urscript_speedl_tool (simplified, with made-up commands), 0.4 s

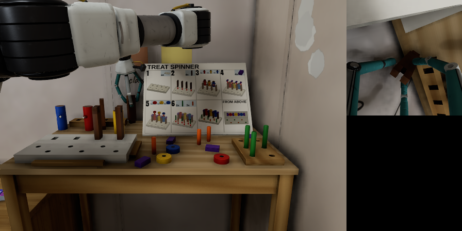R -188 188 1016, 4 93 35, -77 25 -59, 40, tips 0 -27 200, 23 13 200, -23 13 200. Camera 287, 0 24 97, 100 1 0

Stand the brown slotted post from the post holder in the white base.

speedl(in_tool([0.000, 0.000, 0.000, 0.00, 0.00, 0.00]), a=5)
rq_move(247)
set_thumb([0.000, 0.023, 0.000])
set_index([-0.032, -0.020, -0.002])
set_middle([0.037, -0.021, 0.000])
